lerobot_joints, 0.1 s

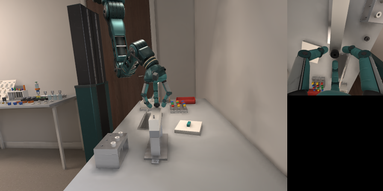R joints 53 7 109 21 -82 150, 345 -284 159, 0 0 -100, -94 33 1, 46, tips 0 -31 153, 27 16 153, -28 16 152. Torso joints 826. Base. Camera 460 -938 317, -25 95 -18, 97 24 -7
{"j1.pos": 52.7, "j2.pos": 7.4, "j3.pos": 108.6, "j4.pos": 20.9, "j5.pos": -82.0, "j6.pos": 150.1, "grip.pos": 31, "thumb_x.pos": 0.0, "thumb_y.pos": -31.0, "thumb_z.pos": 152.8, "index_x.pos": 27.0, "index_y.pos": 15.6, "index_z.pos": 152.7, "middle_x.pos": -27.7, "middle_y.pos": 16.0, "middle_z.pos": 152.4, "t1.pos": 826.4, "forward.pos": 0.0, "left.pos": 0.0, "turn_left.pos": 0.0}

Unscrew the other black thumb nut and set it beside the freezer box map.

{"j1.pos": 49.8, "j2.pos": 6.1, "j3.pos": 110.5, "j4.pos": 10.4, "j5.pos": -77.8, "j6.pos": 165.4, "grip.pos": 31, "thumb_x.pos": 0.0, "thumb_y.pos": -31.2, "thumb_z.pos": 152.9, "index_x.pos": 27.3, "index_y.pos": 15.6, "index_z.pos": 152.7, "middle_x.pos": -27.6, "middle_y.pos": 15.9, "middle_z.pos": 152.5, "t1.pos": 826.4, "forward.pos": -0.1, "left.pos": 0.0, "turn_left.pos": 0.0}
